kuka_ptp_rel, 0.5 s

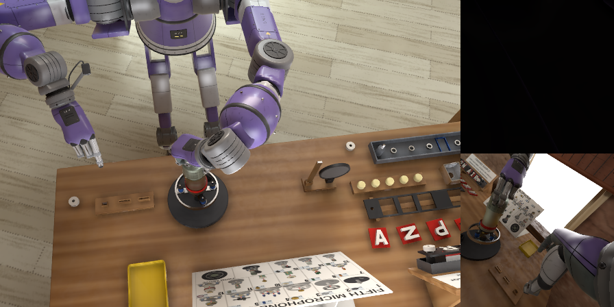R joints 149 85 -108 132 74 -54 35, 467 -251 242, 21 7 -98, 92 32 22, 51, tips 15 2 124, 15 91 126, 6 44 74, -10 41 66. L joints 124 6 -79 43 124 -104 -89, 541 -13 251, 0 -1 -100, 70 71 0, 51, tips 16 -12 125, 24 -78 125, 6 -78 125, -10 -43 55. Torso joints 407. Base. Camera 988 -22 1147, -45 10 -89, 17 99 3

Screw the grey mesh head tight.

R: PTP_REL {A1 -0.01, A2 0.01, A3 -0.01, A4 -0.05, A5 0.02, A6 0.03, A7 -0.05}
R: GRIP(50.8)
L: PTP_REL {A1 0.29, A2 -3.02, A3 0.04, A4 -5.21, A5 -1.08, A6 -3.77, A7 -5.84}
L: GRIP(36.2)
L: SET_thumb({thumb_x -1.2, thumb_y 0.6, thumb_z -0.9})
